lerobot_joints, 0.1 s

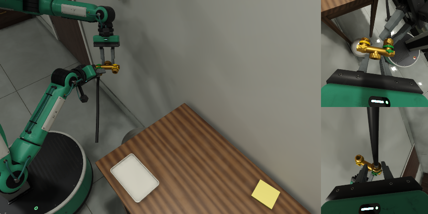R joints -14 19 -18 130 9 -55 -39, 476 -150 122, 76 32 -56, -64 50 -59, 41. L joints 58 7 -71 73 -96 83 -69, 548 -113 124, -33 -39 -86, -79 61 3, 33. Torso joints 705. Camera 183 -947 891, 39 48 -78, 77 -63 0
{"right_j1.pos": -13.6, "right_j2.pos": 19.1, "right_j3.pos": -18.2, "right_j4.pos": 130.2, "right_j5.pos": 8.9, "right_j6.pos": -54.6, "right_j7.pos": -39.4, "right_grip.pos": 38, "left_j1.pos": 57.5, "left_j2.pos": 6.8, "left_j3.pos": -70.6, "left_j4.pos": 72.8, "left_j5.pos": -96.1, "left_j6.pos": 83.0, "left_j7.pos": -69.0, "left_grip.pos": 30, "t1.pos": 705.5}

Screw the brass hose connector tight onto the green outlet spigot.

{"right_j1.pos": -21.7, "right_j2.pos": 12.7, "right_j3.pos": -19.3, "right_j4.pos": 126.5, "right_j5.pos": -18.3, "right_j6.pos": -32.8, "right_j7.pos": -45.5, "right_grip.pos": 38, "left_j1.pos": 57.5, "left_j2.pos": 6.9, "left_j3.pos": -70.4, "left_j4.pos": 72.8, "left_j5.pos": -95.8, "left_j6.pos": 83.1, "left_j7.pos": -69.2, "left_grip.pos": 16, "t1.pos": 705.1}
